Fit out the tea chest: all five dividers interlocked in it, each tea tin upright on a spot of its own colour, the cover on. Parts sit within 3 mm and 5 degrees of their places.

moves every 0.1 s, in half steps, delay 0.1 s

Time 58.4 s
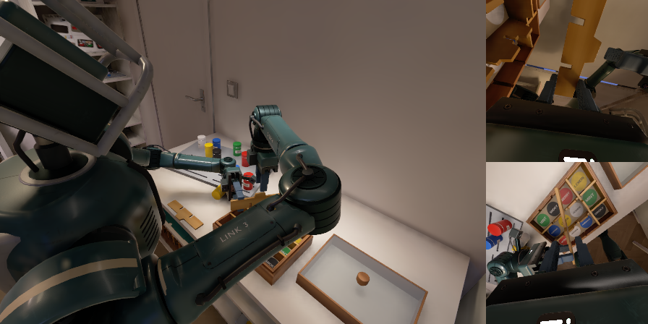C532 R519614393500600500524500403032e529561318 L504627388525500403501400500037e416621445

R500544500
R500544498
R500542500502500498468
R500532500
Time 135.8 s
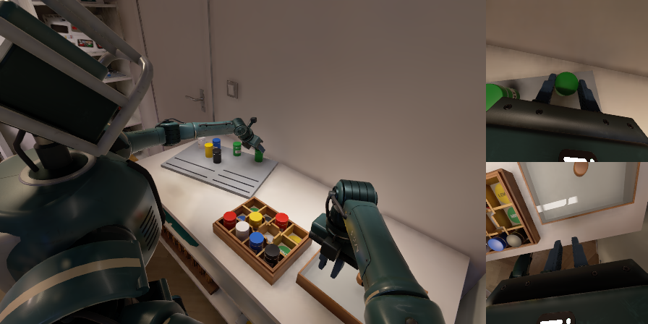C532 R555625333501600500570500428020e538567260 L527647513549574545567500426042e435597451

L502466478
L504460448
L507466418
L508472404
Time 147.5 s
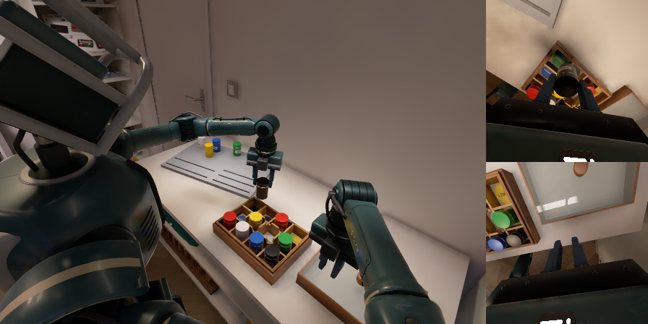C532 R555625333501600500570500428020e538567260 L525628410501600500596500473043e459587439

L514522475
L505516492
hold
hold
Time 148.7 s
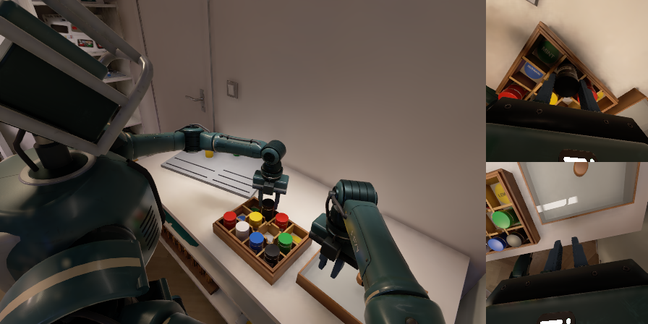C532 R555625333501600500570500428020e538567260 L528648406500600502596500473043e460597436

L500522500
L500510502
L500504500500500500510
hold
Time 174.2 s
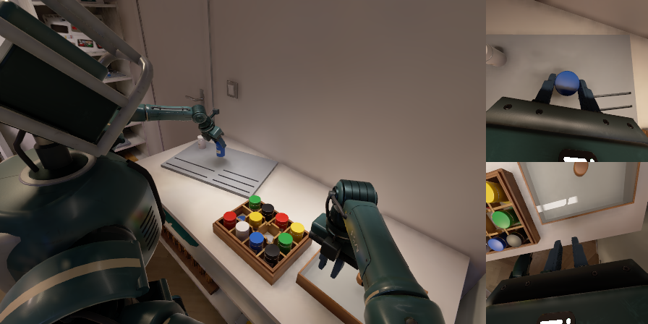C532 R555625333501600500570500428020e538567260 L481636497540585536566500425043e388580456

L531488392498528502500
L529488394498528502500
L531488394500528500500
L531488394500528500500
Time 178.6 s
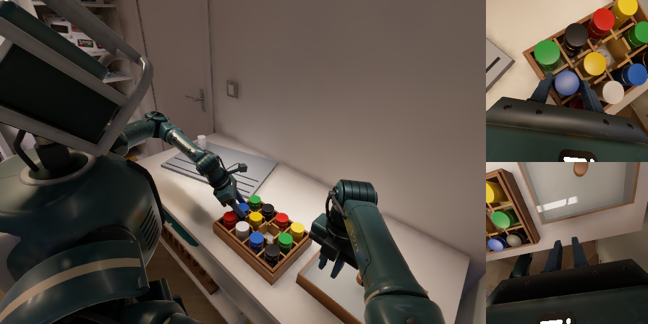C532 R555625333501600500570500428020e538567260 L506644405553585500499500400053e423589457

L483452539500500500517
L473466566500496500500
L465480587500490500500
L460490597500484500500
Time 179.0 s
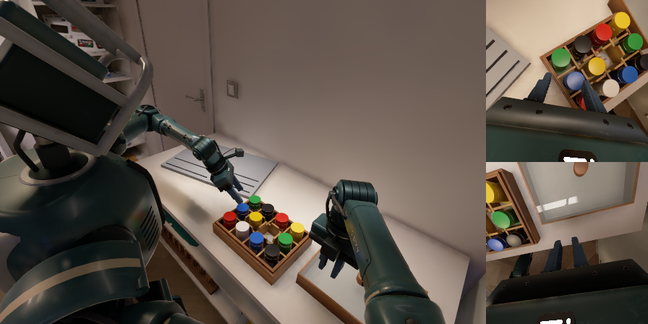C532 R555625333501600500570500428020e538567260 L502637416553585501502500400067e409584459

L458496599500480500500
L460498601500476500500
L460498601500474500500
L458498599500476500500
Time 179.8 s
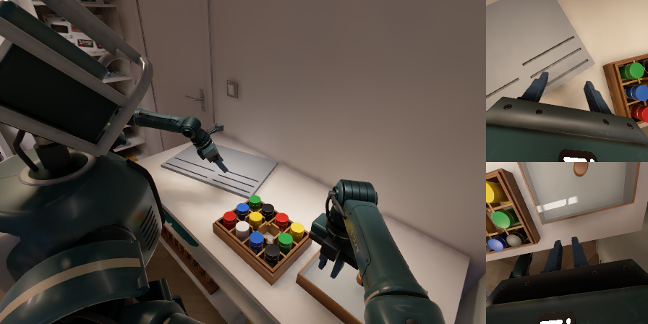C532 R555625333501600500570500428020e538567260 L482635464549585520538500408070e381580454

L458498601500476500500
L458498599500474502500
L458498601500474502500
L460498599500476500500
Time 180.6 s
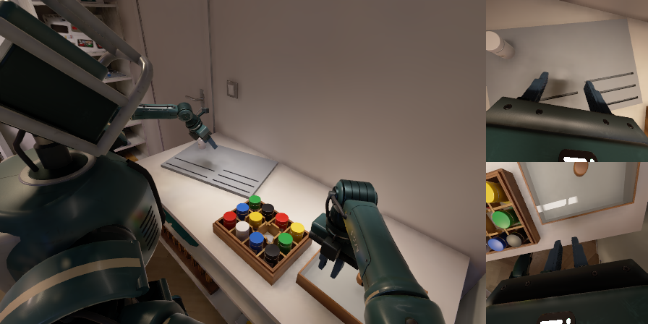C532 R555625333501600500570500428020e538567260 L464634508538585537570500429070e378579452

L460498599500476500500
L460498599500476500500e529500512
L460502599502478500500e537498515
L462508597502484500500e545504516
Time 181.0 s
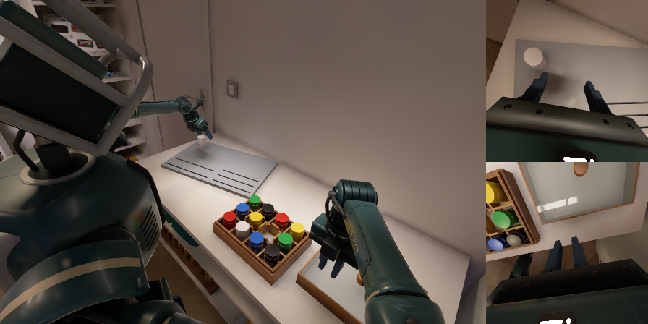C532 R555625333501600500570500428020e538567260 L456634528532585542580499441070e384579455

L465516587502490500500e551510516
L475522562
L487524535502498500500
L495518514
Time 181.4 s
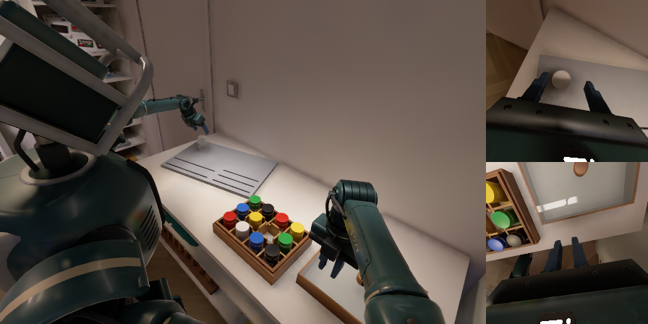C532 R555625333501600500570500428020e538567260 L449638545528585545584500446070e393582457

L500506504
L502500500500500500500
hold
L500502500
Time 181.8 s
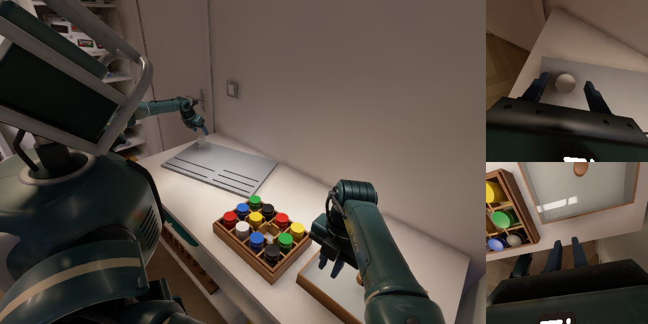C532 R555625333501600500570500428020e538567260 L449639545528585545584500446070e394582457

L500520500
L500538498500500500460
L500538498500500500460
L500528500500500500460
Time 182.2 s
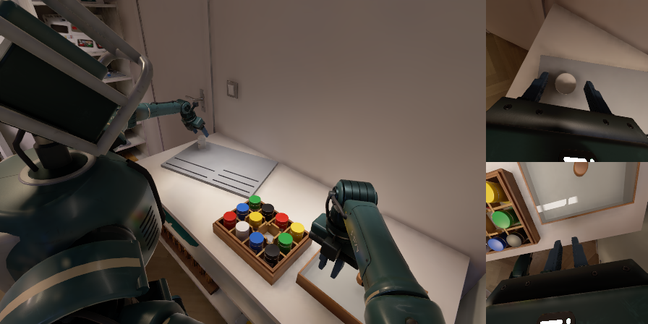C532 R555625333501600500570500428020e538567260 L449645545528585545584500446057e395584457

L500516500500500500460
L500506500500500500460
L500502500500500500490
L500502500500500500490
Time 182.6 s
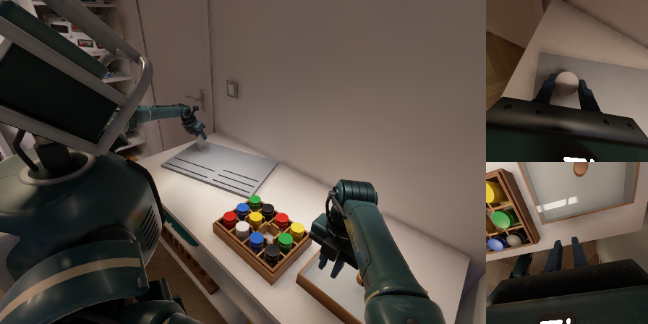C532 R555625333501600500570500428020e538567260 L449647545528585545584500446042e395584457

L500502500500500500490
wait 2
L503484492
L510468479
L524462454500502500500
L536464427500506500500
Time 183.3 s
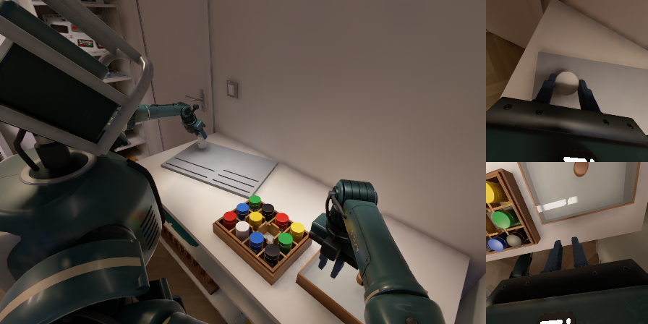C532 R555625333501600500570500428020e538567260 L450643542528585545584500446042e390582457

L543472411500510500500
L546480407498514500500
L548484406498518500500
L548488404500520500500
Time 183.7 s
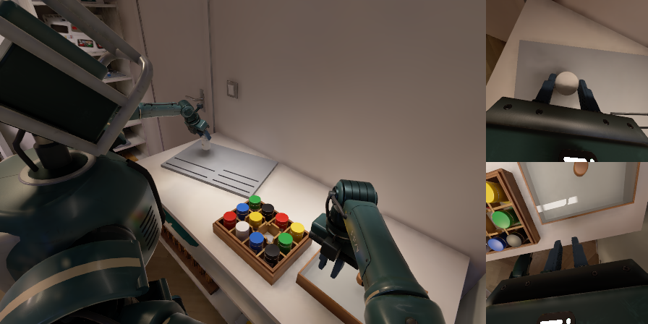C532 R555625333501600500570500428020e538567260 L461637519533585542578500438042e382580454

L548490402500520500500
L548490402500520500500
L548490406500522500500
L548490404498522500500
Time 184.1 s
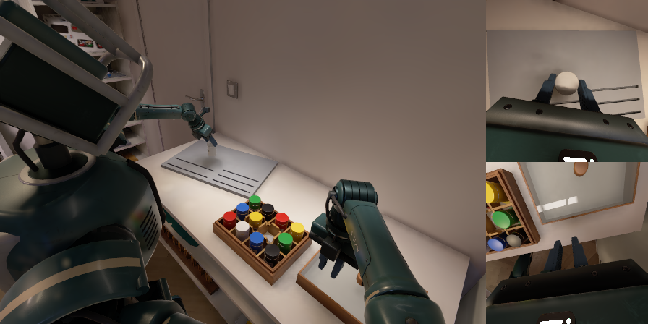C532 R555625333501600500570500428020e538567260 L471635500538585537569500428042e380579453

L548490404498520500500
L548490404500520500500
Re500500502 L548488404500522500500e523496508
L548488404500522500500e529494512
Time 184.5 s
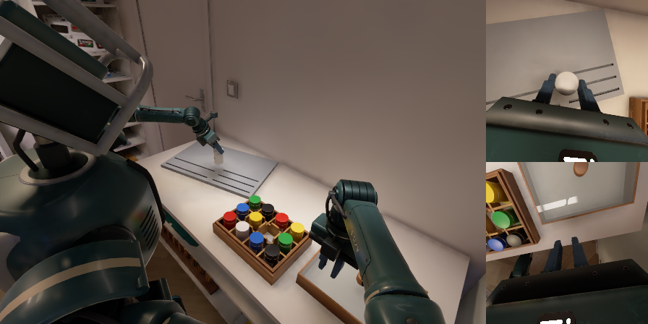C532 R555625333501600500570500428020e538567260 L483632476544585529555500416042e384579455

L548488406500520500500
L548492404500520500500
L548490404500520500500
L548490404500520500500
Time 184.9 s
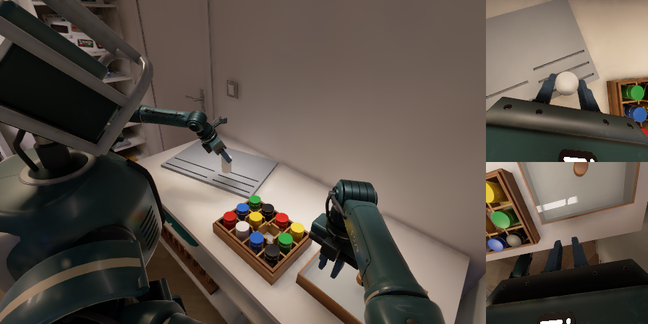C532 R555625333501600500570500428020e538567260 L492630457548585523543501410042e393580457

L548488404500522500500
L548488404498522498500
L548488404498520498500e572496504
L548490404500520500500e580494501
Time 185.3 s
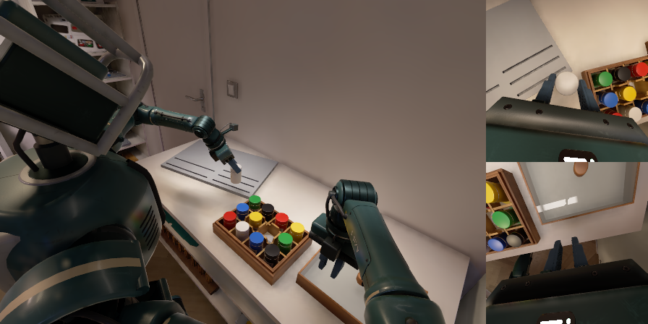C532 R555625333501600500570500428020e538567260 L504627433552584514527500404042e408580459

L548490404500520500500e585498495
L548490404500522500500e587496489
L548488404500522500500
L548488404500520500500
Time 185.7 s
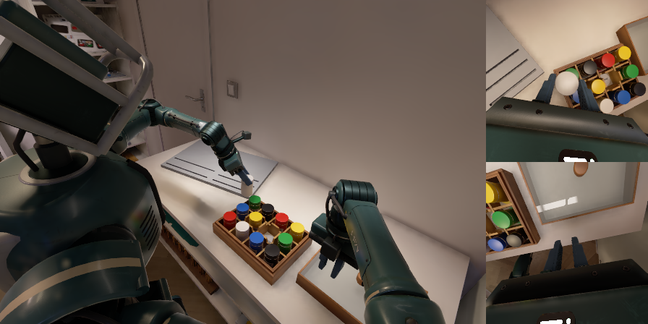C532 R555625333501600500570500428020e538568260 L514625412553584506511500401042e427579456

L548490404500516498500
L546494405500514498500
L544502409498510500500
L541508421500506500500e576502456
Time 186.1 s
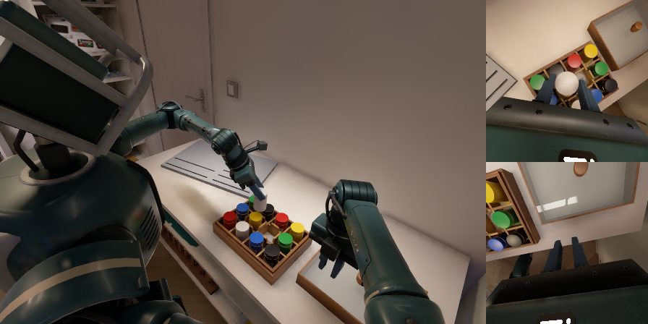C532 R555625333501600500570500428020e538567260 L523624393554584500501500400042e447580448

L529516446e551502468
L512522473e523508484
L503516490
hold
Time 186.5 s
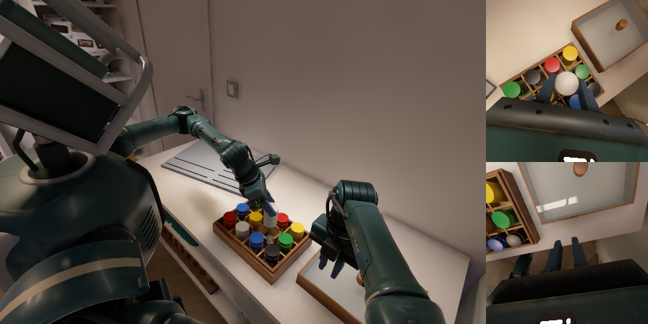C532 R555625333501600500570500428020e538567260 L528628383554584500499500400042e454581443

hold
L500500502
L500504502
L500516500498500500500
L500532500
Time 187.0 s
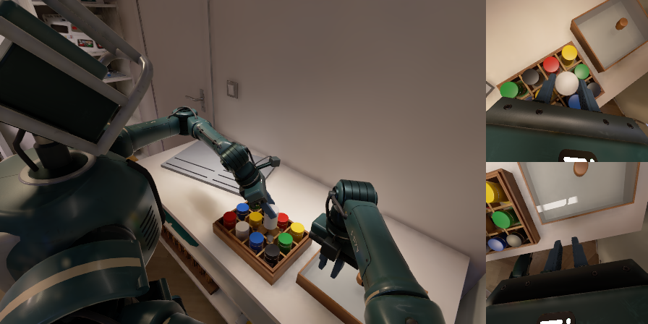C532 R555625333501600500570500428020e538567260 L528629383554584499499500400042e454582444

L500548500
L500560500
L500560500
L500554500
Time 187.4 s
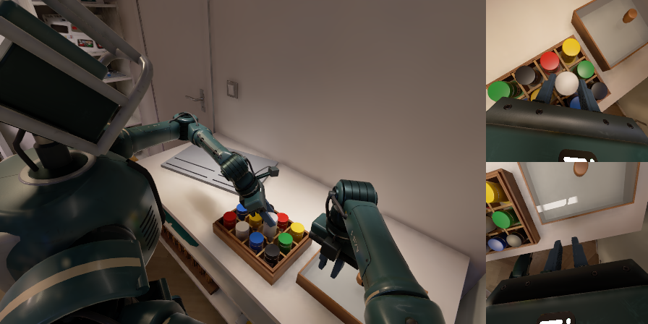C532 R555625333501600500570500428020e538567260 L528641383554584499499499400042e454589443

L500538500e498518498
L500524500e500508498
L500510500
L500502500500502500511
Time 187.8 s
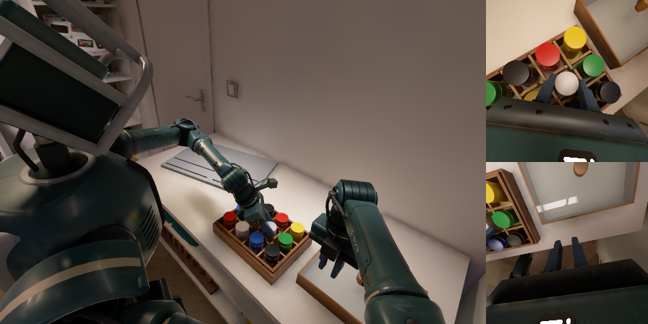C532 R555625333501600500570500428020e538567260 L529647383554584499499499400042e453592443

hold
hold
hold
hold
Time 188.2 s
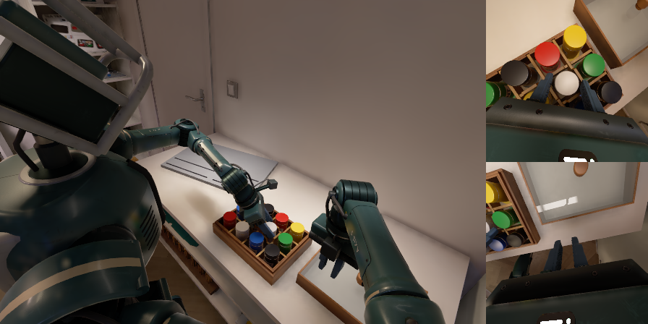C532 R555625333501600500570500428020e538567260 L528647383554584498498499400053e453592443

hold
R521506508500508500540 L500480500
R543514514500518500500 L498460504
R551518516500522502500 L484452521
R551516516500522500500 L469454540500500504500
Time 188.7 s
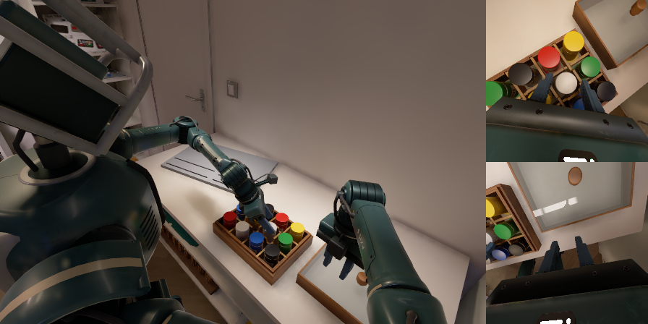C532 R564628336500600500560501420045e539569264 L526639386554584498498499400053e451588445

R553514516500522498500 L453456560499500508500e441464539
R555516517500524500500 L442464575501500512500e426462542
R559520519500528500500 L437470581501500516500e418466539
R562524521498532498500 L435474583499500516500
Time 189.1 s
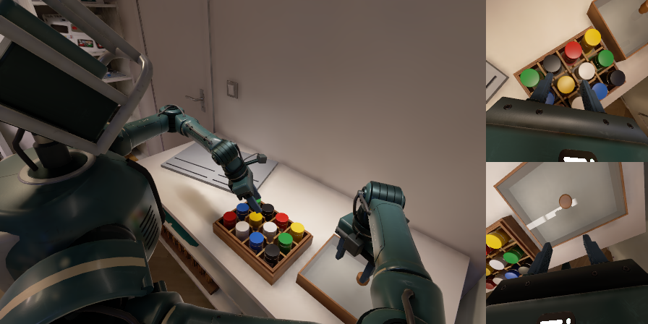C532 R576632340499600500542500409060e540571272 L513631402546589499498499400053e436581454

R561528519498534498500 L435476583499500516500
R553534516500530498500 L435478583501500516500
R539538511500520498500 L435478583501500516500
R524534506 L435478583501500516500
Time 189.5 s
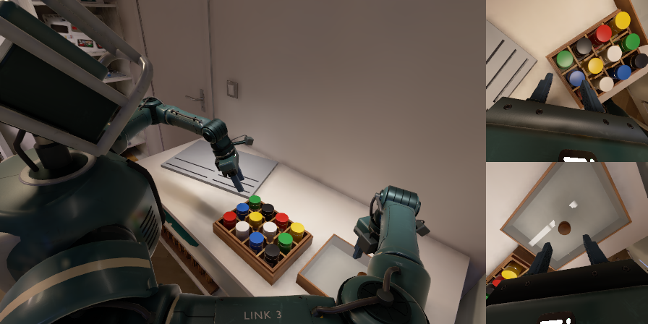C532 R586639343500600500525500403060e541576283 L501627419536593498498499400053e416578458

R510520503500502500500 L435480583501500516500
L435484583501500516500e430488498
L435490583501500514500e434488495
L442498575501500512500
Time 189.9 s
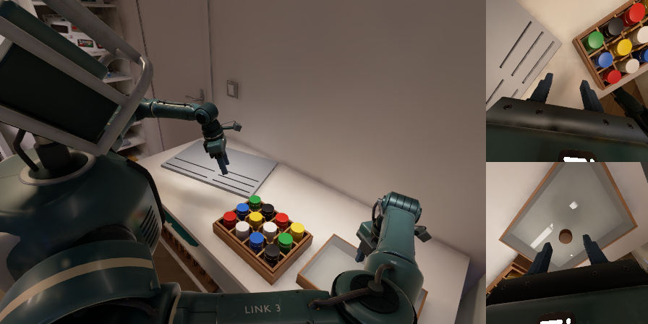C532 R587641343500600500524500403060e541577285 L487623437526597499498499400053e400575458

R500500500 L457512555
L475522532
L489516515
hold
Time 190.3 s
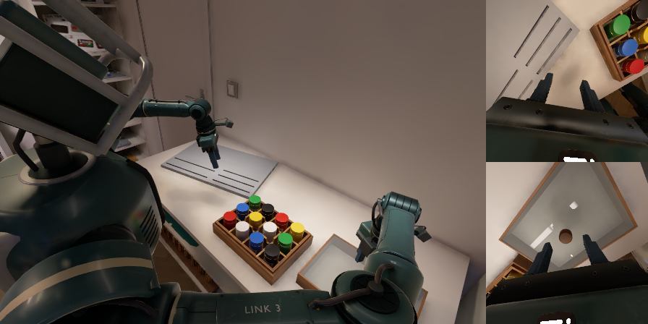C532 R587641343500600500524500403060e541577285 L480626446523597499498500400053e393576457

hold
hold
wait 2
L502500498
hold
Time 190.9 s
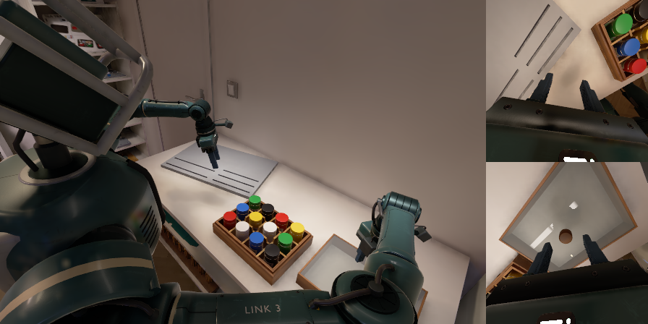C532 R587641343500600500524500403060e541577285 L480626446523597499498500400053e393576457

hold
hold
R500514502
R498530504502500498500
R498542504
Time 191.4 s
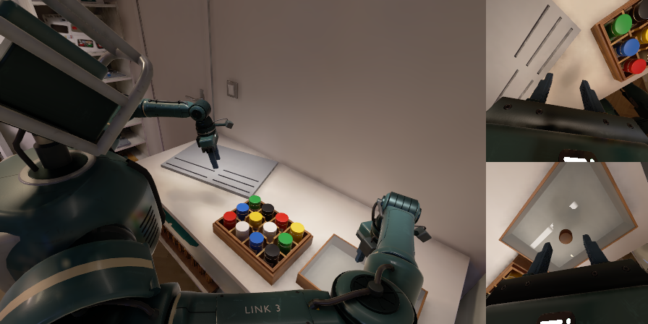C532 R587644344500600500524500403060e541578285 L480626446523597499498500400053e393576457

R500542502500500500460
R500532502500500500460
R500522500500500500460
R500510500500500500460
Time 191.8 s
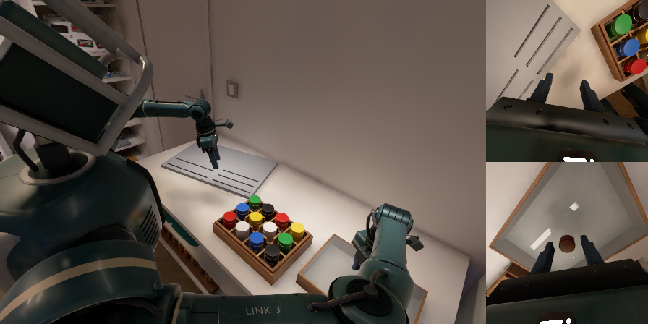C532 R587652344500600500524500403038e541582286 L480626446523597499498500400053e393576457

R500502500500500500462
hold
hold
R500478500
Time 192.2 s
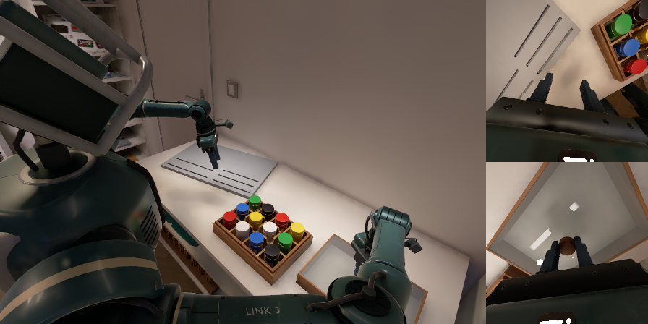C532 R587652344500600500524500403029e541582286 L480626446523597499498500400053e393576457

R498454502
R489424509e501456492 Le500502500
R477408516e500448494
R460410529e498450498
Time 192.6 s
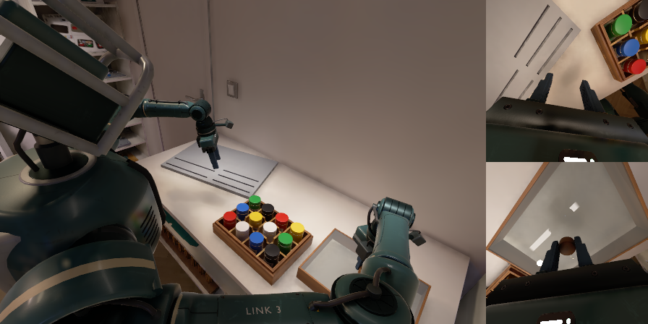C532 R585640345500600500524500403029e541574284 L480626446523597499498500400053e393577457

R443426539
R428448550
R419468556
R415478559
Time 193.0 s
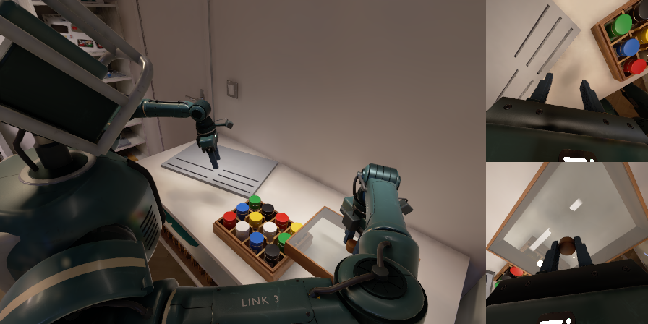C532 R569626356501600500524500403029e540567286 L480626446523597499498500400053e393577457

R415480559
R415480559
R417480557
R415480559
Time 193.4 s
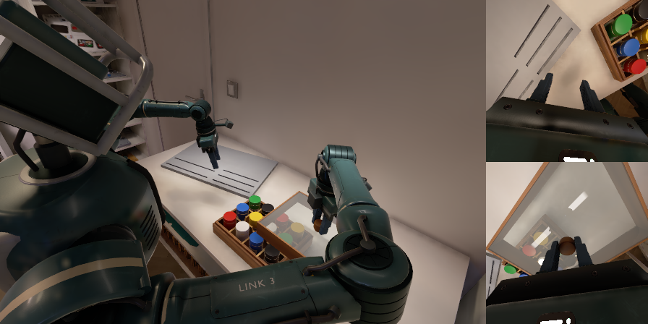C532 R553622368501600500524500403029e539565295 L480626446523597499498500400053e394577457

R415482559
R413488559
R415496557e479490556
R423512552e477494558
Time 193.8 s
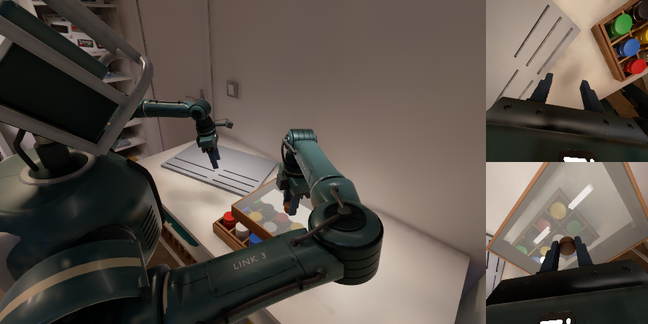C532 R534620381500600500524500403029e535562307 L480626446523597499498500400053e394577457

R436528543
R462538527500500502500
R483536511
R496522502
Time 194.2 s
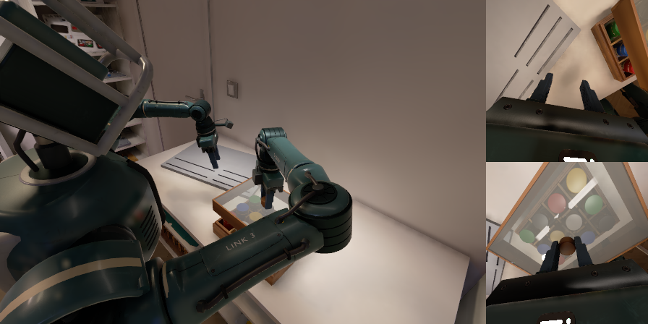C532 R522626389500600500524500403029e532565315 L480626446523597499498500400053e394577457

hold
hold
hold
R500516500
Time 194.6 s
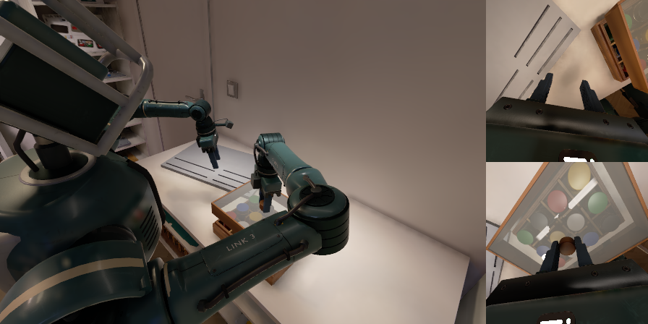C532 R522629389500600500524500403029e532566315 L480626446523597499498500400053e394577457

R500536500
R498542500
R500536500
R500526500
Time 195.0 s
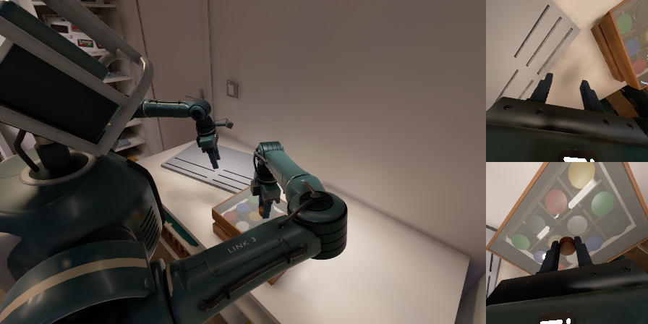C532 R522638389500600500524500403029e533570315 L480626446523597499498500400053e393577457

R500514500
R500506500
hold
hold
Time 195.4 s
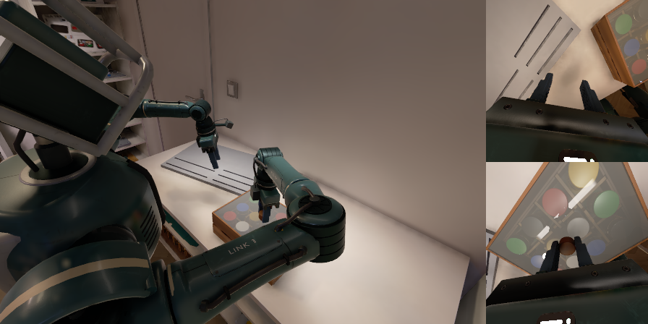C532 R522639389500600500524500403029e533572316 L480626446523597499498500400053e393577457

hold
hold
hold
R498496500
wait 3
R500506500
R500512500
hold
hold
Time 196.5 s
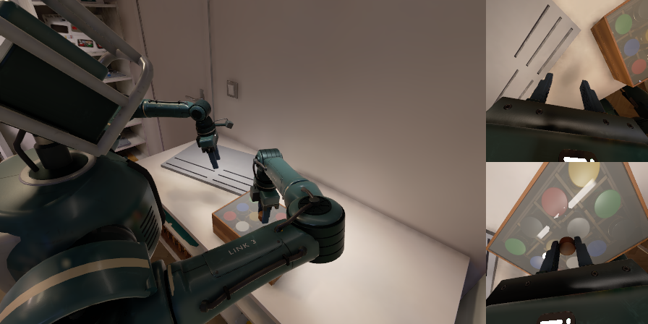C532 R522640389500600500524500403029e533572316 L480626446523597499498500400053e394577457

R500504500500500498521
hold
R500504500500500500500
hold
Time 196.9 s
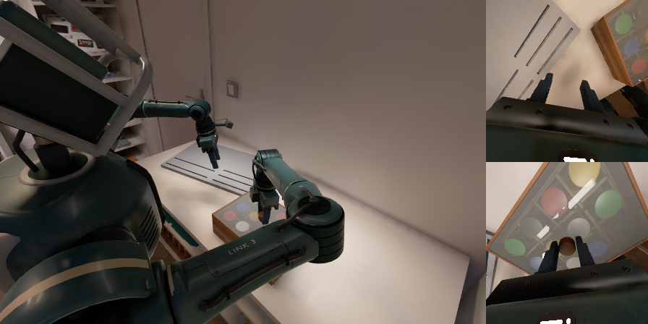C532 R522641389500600500524500403042e533572316 L480626446523597499498500400053e393577457

hold
hold
hold
hold
R500480500
